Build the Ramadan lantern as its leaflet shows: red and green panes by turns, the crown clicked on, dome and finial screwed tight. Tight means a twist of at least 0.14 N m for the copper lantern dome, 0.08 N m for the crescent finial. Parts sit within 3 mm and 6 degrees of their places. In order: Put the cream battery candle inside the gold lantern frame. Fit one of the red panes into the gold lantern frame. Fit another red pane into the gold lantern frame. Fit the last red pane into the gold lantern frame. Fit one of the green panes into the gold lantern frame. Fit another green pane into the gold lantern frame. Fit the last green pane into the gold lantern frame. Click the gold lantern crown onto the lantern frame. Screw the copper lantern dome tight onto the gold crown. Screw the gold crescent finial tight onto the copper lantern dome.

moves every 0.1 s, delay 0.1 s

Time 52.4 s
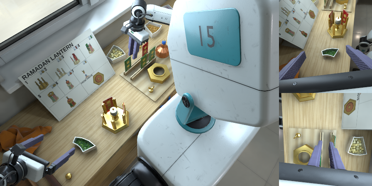C559 R493699427489599491431499573022e572646420 L424686305524574563593500464128e448678216

R523501547505496495500
R524501547505496495500
R524503547504496496500
R523507545504496496505
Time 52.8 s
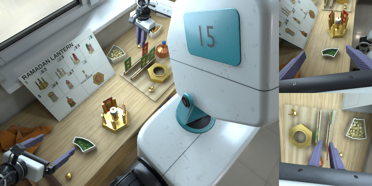C559 R503699448496600496427500568022e573644420 L424686305524574563593500464128e448678216

R515516531504498497500
R507522516503499498500
R502516505
R500505501501500500497
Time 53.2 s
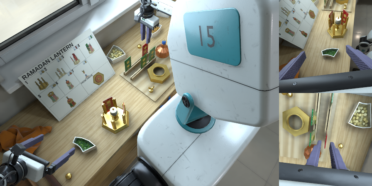C559 R509706460500600499425500566027e572644420 L424686305524574563593500464128e448678215

hold
R500500500
hold
hold
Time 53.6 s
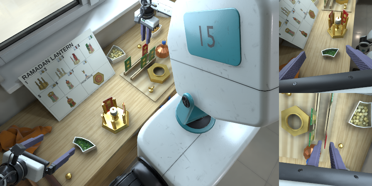C559 R509707460500600500425500566024e572645420 L424686305524574563593500464128e448678215

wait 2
R499511500
R499522500
R500532500
R500537500
